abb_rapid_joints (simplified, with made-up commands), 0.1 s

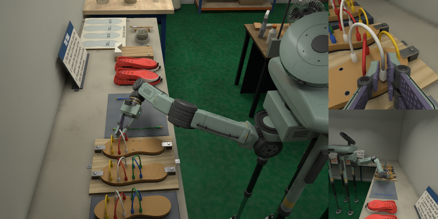R joints 3 112 118 78 -71 -115 50, 813 -172 76, 44 79 -42, 88 -48 1, 11. Torso joints 603. Base. Camera 736 752 1027, -9 -74 -66, -99 10 3
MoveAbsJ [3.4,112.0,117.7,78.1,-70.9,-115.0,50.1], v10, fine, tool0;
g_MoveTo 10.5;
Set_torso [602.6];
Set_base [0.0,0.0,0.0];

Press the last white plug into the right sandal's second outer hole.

MoveAbsJ [3.5,111.5,117.8,78.1,-70.6,-114.9,49.7], v40, fine, tool0;
g_MoveTo 0.0;
Set_base [0.0,-0.1,0.0];
